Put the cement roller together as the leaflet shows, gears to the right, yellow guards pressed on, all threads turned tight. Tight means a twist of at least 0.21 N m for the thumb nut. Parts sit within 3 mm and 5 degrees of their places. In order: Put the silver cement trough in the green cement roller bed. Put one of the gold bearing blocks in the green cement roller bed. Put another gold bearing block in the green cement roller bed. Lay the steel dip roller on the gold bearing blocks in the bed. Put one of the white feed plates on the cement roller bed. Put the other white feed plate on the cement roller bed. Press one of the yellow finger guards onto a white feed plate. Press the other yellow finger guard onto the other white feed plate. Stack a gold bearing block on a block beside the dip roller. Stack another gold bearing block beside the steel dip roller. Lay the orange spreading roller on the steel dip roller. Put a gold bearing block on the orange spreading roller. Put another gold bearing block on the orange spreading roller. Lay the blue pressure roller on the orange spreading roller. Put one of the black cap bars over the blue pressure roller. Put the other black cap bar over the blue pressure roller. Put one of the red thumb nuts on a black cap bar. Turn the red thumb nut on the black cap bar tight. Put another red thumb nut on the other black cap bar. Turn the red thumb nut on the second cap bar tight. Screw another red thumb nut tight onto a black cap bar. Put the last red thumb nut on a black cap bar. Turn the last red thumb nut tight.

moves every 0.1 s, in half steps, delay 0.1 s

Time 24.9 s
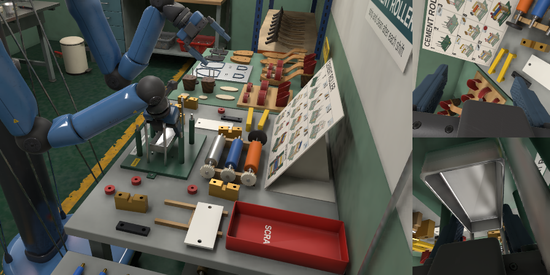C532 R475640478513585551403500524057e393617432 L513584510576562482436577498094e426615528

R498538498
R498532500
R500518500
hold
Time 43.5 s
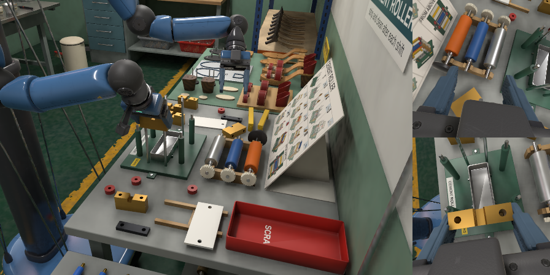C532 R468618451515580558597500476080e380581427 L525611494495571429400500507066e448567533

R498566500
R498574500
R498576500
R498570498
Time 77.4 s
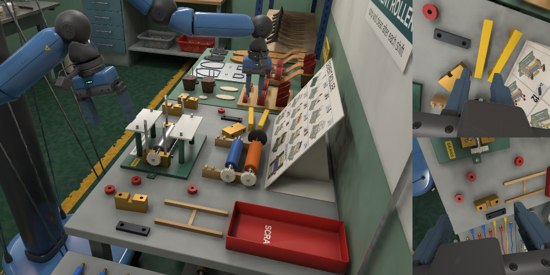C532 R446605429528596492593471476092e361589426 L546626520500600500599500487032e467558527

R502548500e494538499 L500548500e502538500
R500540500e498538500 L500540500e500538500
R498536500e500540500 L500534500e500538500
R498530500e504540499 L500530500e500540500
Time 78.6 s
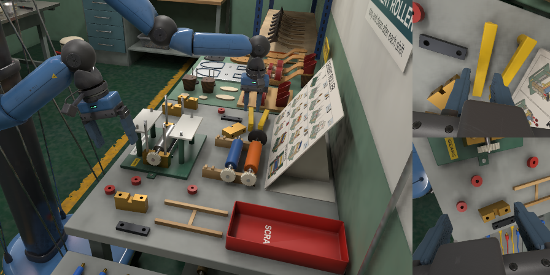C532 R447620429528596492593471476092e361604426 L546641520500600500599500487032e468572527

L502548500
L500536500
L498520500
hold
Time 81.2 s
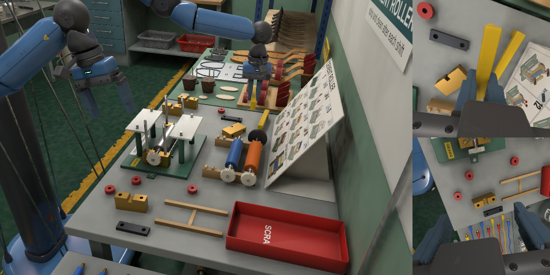C532 R447597429528596492593471476092e361581426 L546628520500600500599500488017e470547526

R500500500
hold
hold
L489496491
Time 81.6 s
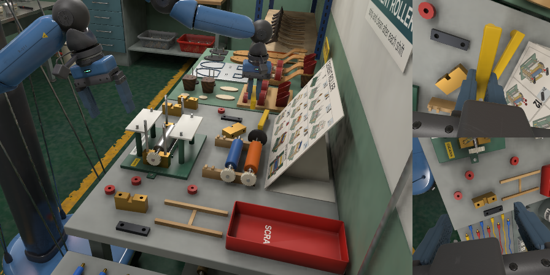C532 R447598429528596492593471476092e361581426 L546629520500600500599500488017e470547526

L477494479
L461492463502502500500
L444486449500504500500
L428484435500504500500
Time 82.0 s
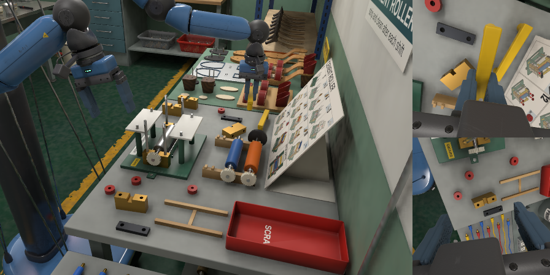C532 R447597429528596492593471476092e361581426 L540627514500600500599500487017e460558523

L419484427500506500500
L415484423
L414482421500504502500
L414482421500506502500
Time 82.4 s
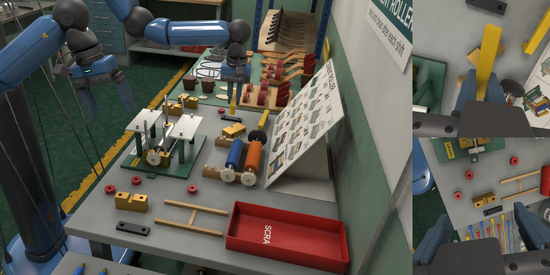C532 R447597429528596492593471476092e361581426 L525624500501600500599499484017e447567520

L414482421500506502500
L414484421498504500500
L416484421498504500500
L421488426500506502500
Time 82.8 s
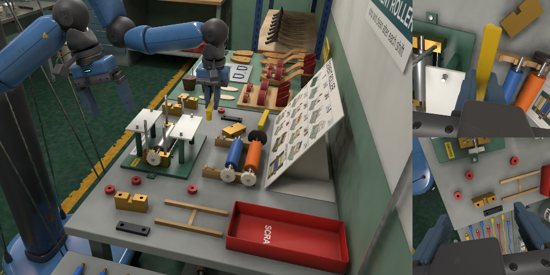C532 R447597429528596492593471476092e361581426 L504620480501600500598499479017e431574515

L430492435
L446498449500502500500
L465500465498502500500
L481502482
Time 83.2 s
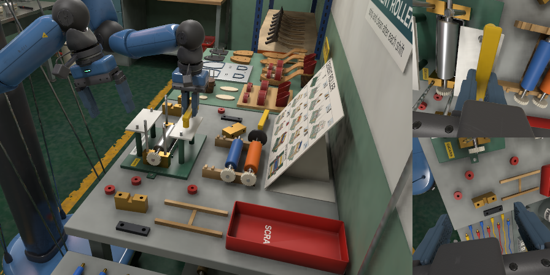C532 R446597429528596492593471476092e361581426 L490618466501600501597500477017e426575512

L495500495
hold
hold
L500500500
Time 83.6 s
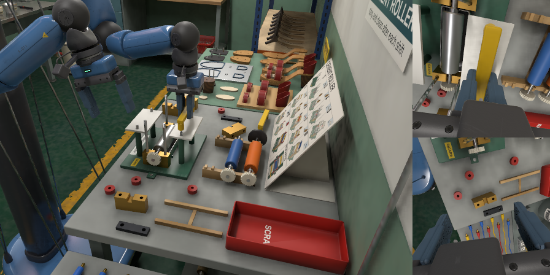C532 R447597429528596492593471476092e361581426 L489618465500600500597500476017e426575512

L500504500
L500508500
L500508500
L500508500500502500500
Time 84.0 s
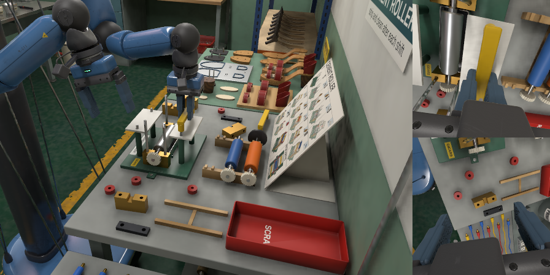C532 R446597429528596492593471476092e361581426 L489620465500600500597500476017e426575512

L500510500
L500510500
L500508500
L498508500
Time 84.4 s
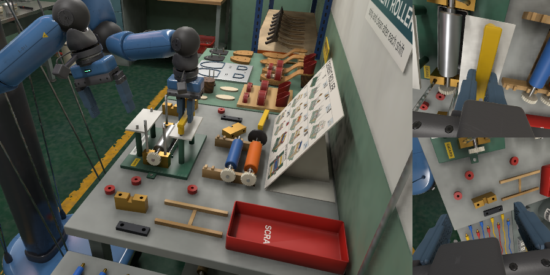C532 R447597429528596492593471476092e361581426 L489622465500600500597500476017e425575512

L498510500
L500510500
L500510500
L500514500
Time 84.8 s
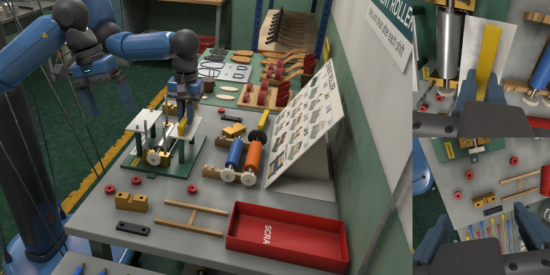C532 R446597429528596492593471476092e361581426 L489623465500600500597500476017e425576512

L500518500
L500520500
hold
hold
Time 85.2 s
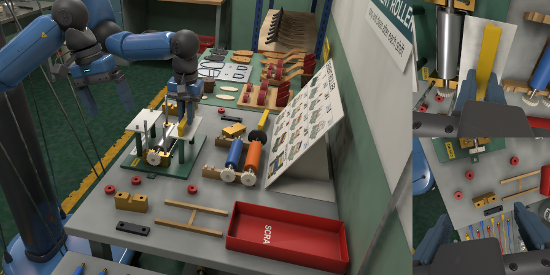C532 R446597429529596492593470477092e361581426 L489624465500600500597500476017e426575512

hold
L498514502
L498506502
L498500500
L498494500
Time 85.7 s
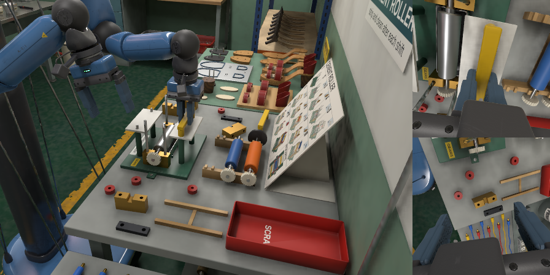C532 R446598429528596492593471476092e361581426 L489624465500600500597500476017e425576512

hold
hold
L498498500
hold
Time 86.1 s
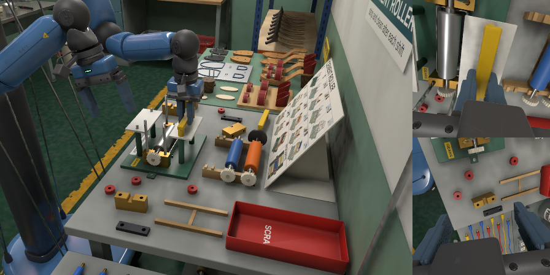C532 R447597429528596492593471476092e361581426 L489624465500600500597500476017e425576512

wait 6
L500498500500500500511
hold
hold
hold
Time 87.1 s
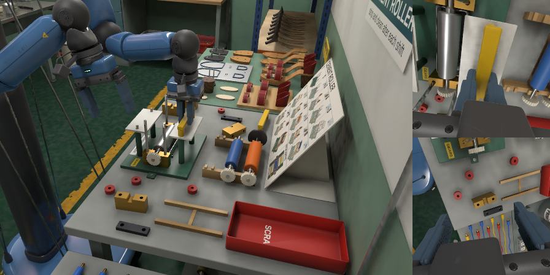C532 R447597429528596492593471476092e361581426 L489624465500600500597500476018e425576512

hold
L498486500
L498466500
L507458507
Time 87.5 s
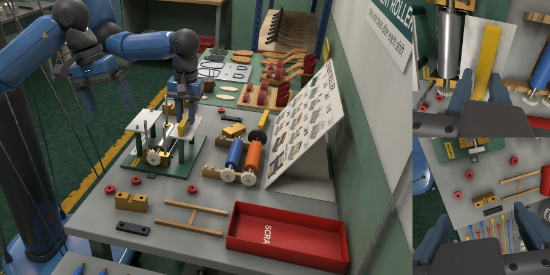C532 R447597429528596492593471476092e361581426 L489621465500600500597500476028e425575512

L518466516502500500504
L538472529504502499500
L559470544506502499500
L579468558508502497500
